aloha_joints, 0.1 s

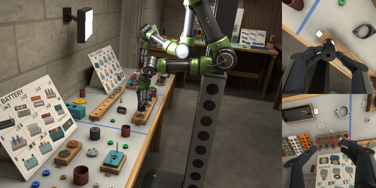R joints 24 -9 119 -37 -92 -119, 363 -420 209, 1 0 -100, 5 100 0, 60, tips 0 -39 145, 12 38 147, -12 38 147. L joints -1 -41 123 35 -60 117, 239 165 113, 0 1 -100, 61 -79 -1, 31, tips 0 24 145, 12 -23 147, -12 -24 146. Torso joints 836. Base. Camera -20 1389 648, 20 -91 -36, -97 -24 8
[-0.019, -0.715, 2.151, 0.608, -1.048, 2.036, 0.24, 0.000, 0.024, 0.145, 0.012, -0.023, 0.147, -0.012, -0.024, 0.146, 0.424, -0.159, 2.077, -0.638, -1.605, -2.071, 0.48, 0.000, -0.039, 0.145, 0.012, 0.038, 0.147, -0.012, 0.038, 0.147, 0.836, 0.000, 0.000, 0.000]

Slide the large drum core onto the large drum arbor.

[-0.017, -0.696, 2.062, 0.634, -0.991, 1.986, 0.13, 0.000, 0.012, 0.141, 0.012, -0.013, 0.144, -0.012, -0.014, 0.143, 0.424, -0.159, 2.077, -0.638, -1.605, -2.071, 0.48, 0.000, -0.039, 0.146, 0.012, 0.038, 0.147, -0.012, 0.038, 0.147, 0.836, 0.000, 0.000, 0.000]
